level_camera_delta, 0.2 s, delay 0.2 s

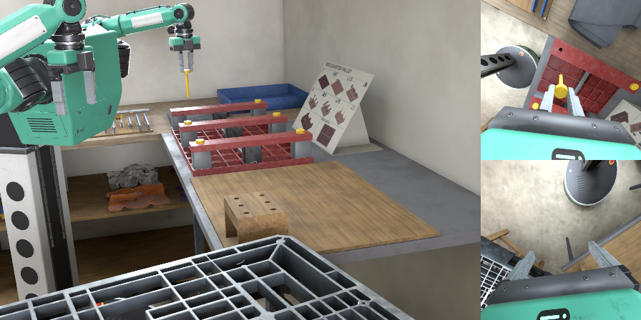R -370 239 1245, 0 100 0, 29 0 96, 110. L -221 307 2210, -1 100 0, 88 1 47, 25. Base. Camera 576, -1 29 96, 100 4 0

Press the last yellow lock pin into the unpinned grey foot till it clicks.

R500500501 L454527557500500500475 B500500500
